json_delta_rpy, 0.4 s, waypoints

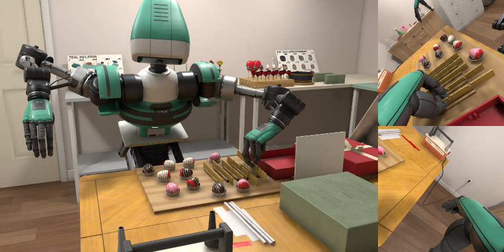R 428 -415 134, 0 0 -100, 100 0 0, 96, tips 15 -12 123, 21 106 124, 4 106 125, -13 107 122, -28 104 102. L 558 185 48, 0 -9 -100, 4 100 -9, 0, tips 15 -41 124, 24 -53 125, 6 -54 124, -9 -40 58, -21 -40 53. Base. Camera 1442 -349 435, -91 33 -25, 34 94 -1

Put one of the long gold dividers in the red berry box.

{"right": {"position": {"x": -0.1, "y": -0.1, "z": 0.0}}, "left": {"position": {"x": -5.9, "y": 29.1, "z": 44.3}, "rotation": {"roll": -0.3, "pitch": -0.5, "yaw": 15.0}, "thumb": {"thumb_x": 1.4, "thumb_y": -10.3, "thumb_z": -4.1}, "index": {"index_x": -1.6, "index_y": 5.9, "index_z": -2.2}, "middle": {"middle_x": -0.3, "middle_y": 4.2, "middle_z": -1.9}, "ring": {"ring_x": -1.0, "ring_y": -1.0, "ring_z": -1.8}, "little": {"little_x": -0.1, "little_y": -1.4, "little_z": -2.1}}}
